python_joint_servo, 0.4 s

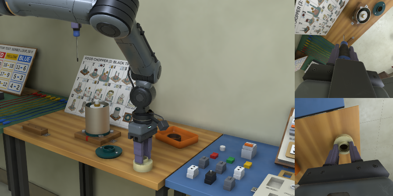R joints 85 53 -123 94 -53 -6 19, 440 -357 40, 1 -1 -100, -93 -36 0, 33. L joints 137 26 -115 112 -71 37 134, 425 116 433, 0 0 -100, -63 -77 0, 30. Torso joints 494. Base. Camera -109 -1184 514, 54 80 -27, 83 -56 1
right.servo_j([1.477, 0.918, -2.144, 1.648, -0.927, -0.112, 0.340])
right.gripper.move(0.033)
left.servo_j([2.383, 0.448, -2.012, 1.957, -1.244, 0.649, 2.339])
left.gripper.move(0.030)
torso.move(0.494)
base.move(0.000, 0.000, 0.000)

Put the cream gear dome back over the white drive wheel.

right.servo_j([1.532, 0.956, -2.124, 1.708, -0.993, -0.106, 0.357])
right.gripper.move(0.020)
left.gripper.move(0.001)
